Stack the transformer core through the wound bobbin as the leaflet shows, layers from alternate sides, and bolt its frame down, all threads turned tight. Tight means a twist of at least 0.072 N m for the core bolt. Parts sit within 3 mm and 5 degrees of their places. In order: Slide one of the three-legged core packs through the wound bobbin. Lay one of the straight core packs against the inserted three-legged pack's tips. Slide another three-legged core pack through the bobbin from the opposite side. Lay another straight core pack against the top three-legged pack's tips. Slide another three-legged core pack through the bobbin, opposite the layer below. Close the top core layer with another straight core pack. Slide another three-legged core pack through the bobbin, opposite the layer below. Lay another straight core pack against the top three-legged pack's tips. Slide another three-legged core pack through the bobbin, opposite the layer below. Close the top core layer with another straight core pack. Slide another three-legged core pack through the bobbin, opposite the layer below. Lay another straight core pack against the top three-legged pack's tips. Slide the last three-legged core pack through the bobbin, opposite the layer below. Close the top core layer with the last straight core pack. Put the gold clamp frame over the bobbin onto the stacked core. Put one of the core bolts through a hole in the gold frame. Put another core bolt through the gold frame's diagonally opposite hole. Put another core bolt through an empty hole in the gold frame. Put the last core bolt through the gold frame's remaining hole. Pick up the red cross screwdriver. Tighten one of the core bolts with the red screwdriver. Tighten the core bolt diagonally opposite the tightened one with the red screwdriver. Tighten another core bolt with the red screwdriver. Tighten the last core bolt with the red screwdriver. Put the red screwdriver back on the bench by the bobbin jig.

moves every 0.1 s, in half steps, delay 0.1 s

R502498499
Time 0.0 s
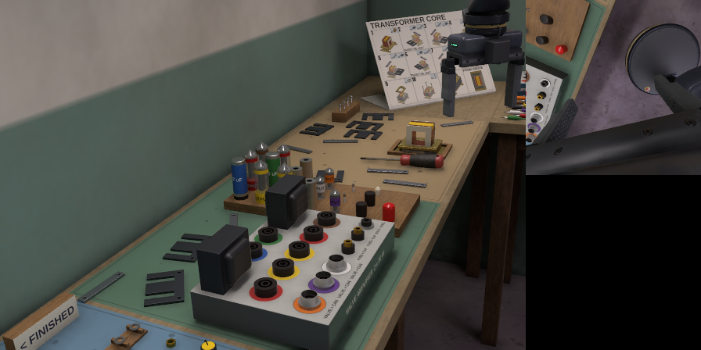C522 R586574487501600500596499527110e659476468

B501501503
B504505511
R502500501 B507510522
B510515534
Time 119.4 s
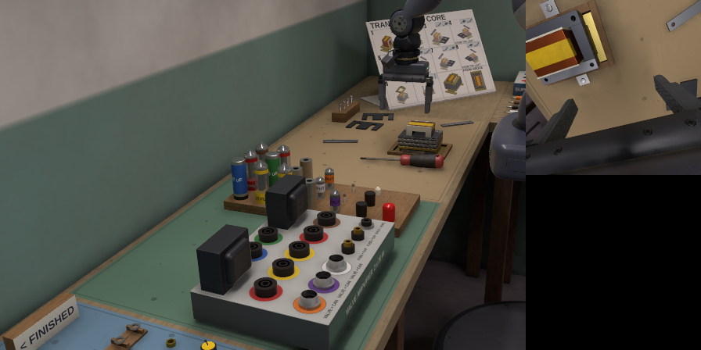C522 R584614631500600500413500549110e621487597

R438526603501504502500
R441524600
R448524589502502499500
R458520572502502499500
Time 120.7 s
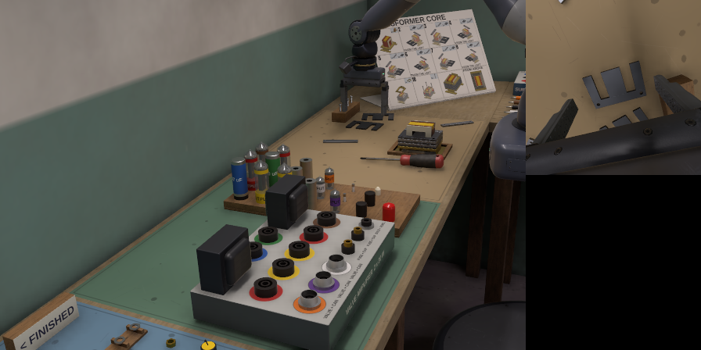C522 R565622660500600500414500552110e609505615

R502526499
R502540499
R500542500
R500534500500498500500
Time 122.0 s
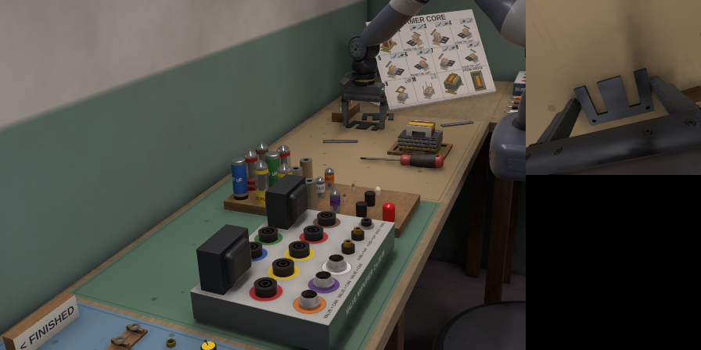C522 R566633660500600499414500551097e605512619

hold
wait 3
R500488500
R501472498
R508444492
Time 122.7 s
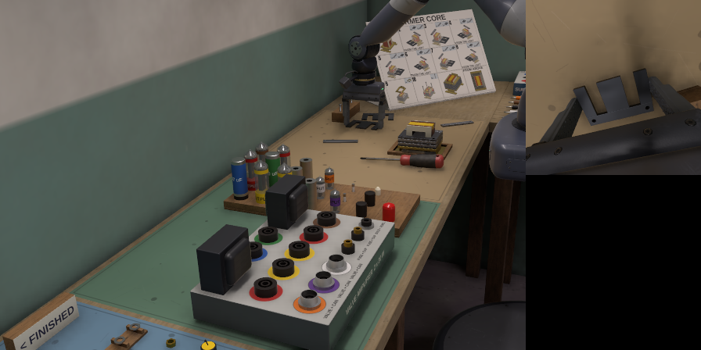C522 R565631660500600500414500551095e606510618

R515424481
R532426460500498500500
R550442436
R566464417499496498500
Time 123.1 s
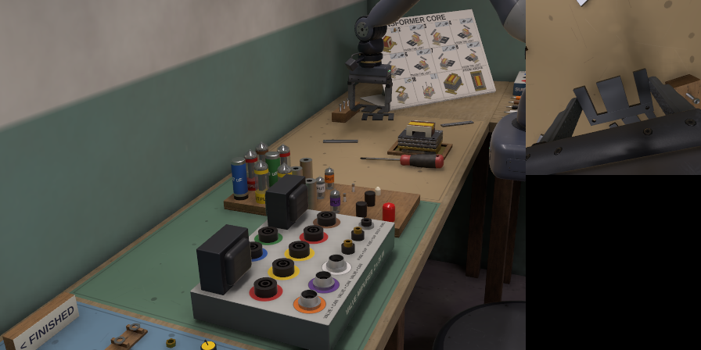C522 R572616652499600500414499550095e614497609

R575482406
R579492399500496500500
R579492399500496500500
R575494404499496498500
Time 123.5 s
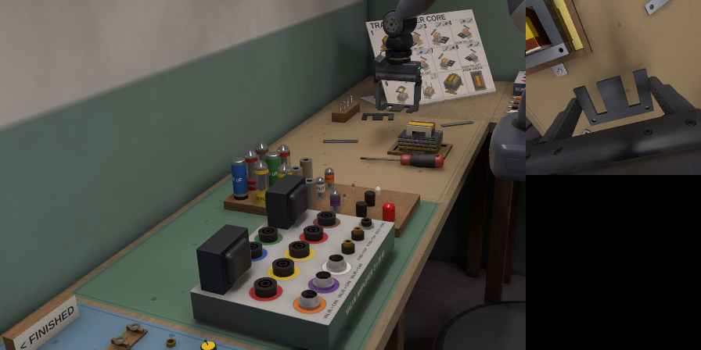C522 R587614633499600500412499548095e621488600

R564498417499496498500
R544514434
R521528450
R506532469
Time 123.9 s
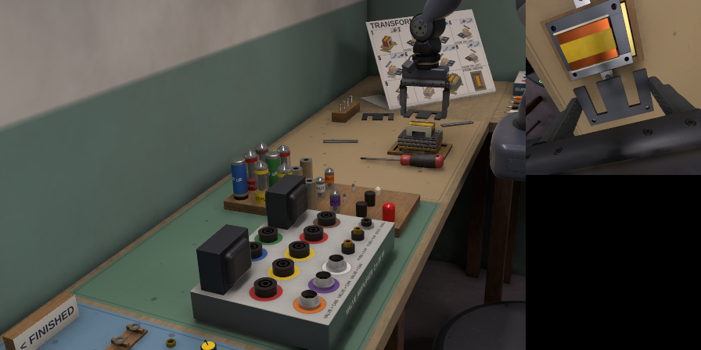C522 R599616616500600500411500546095e627482590

R499526484
R498514494
R499504498
hold
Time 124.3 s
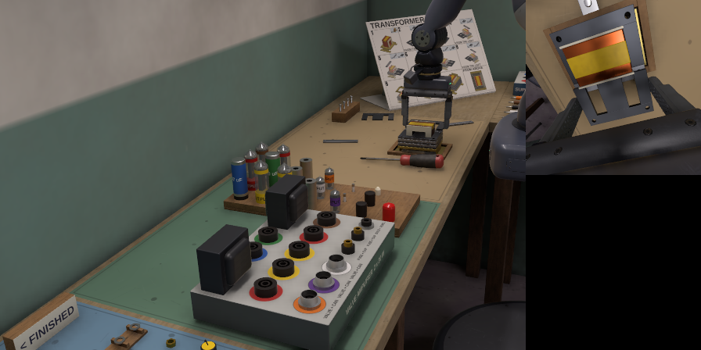C522 R599620614500600500411500546095e624484592

hold
R498498494
R494498487
R490498478
R485498469
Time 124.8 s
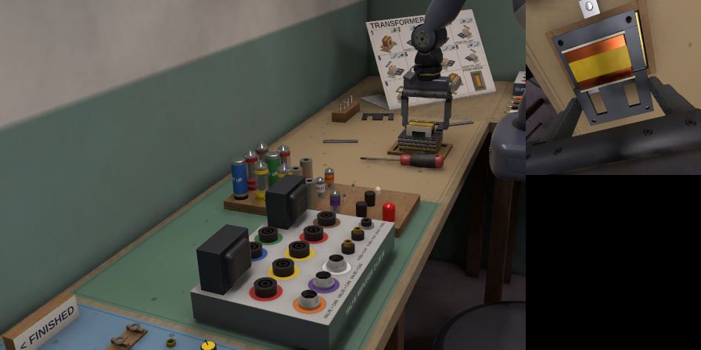C522 R598620612500600500411500546095e623483590

R481498462
R478500460
R483500469
R491500482
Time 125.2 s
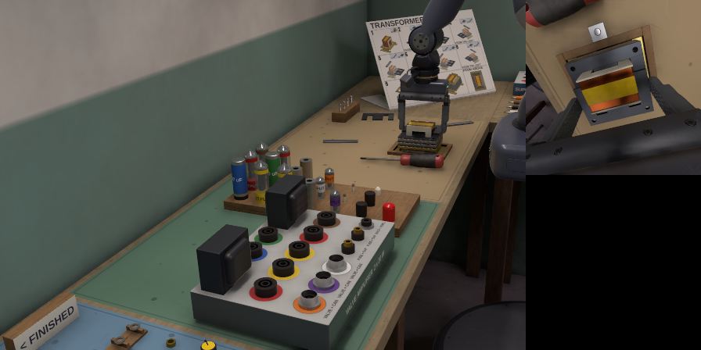C522 R594620605500600500411500546095e621483587

R498500492
hold
hold
hold
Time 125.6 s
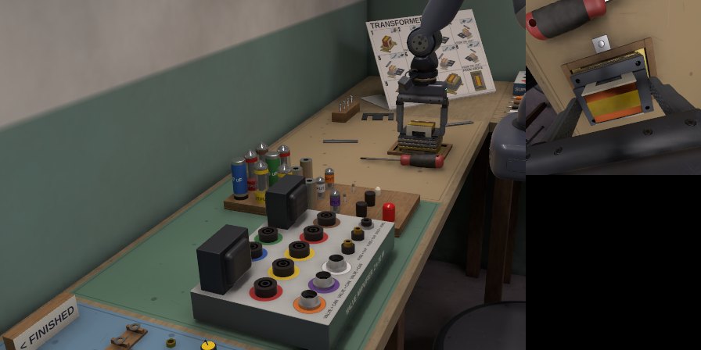C522 R593621602500600500411500546095e620483586

R500498500500500500515
hold
hold
hold
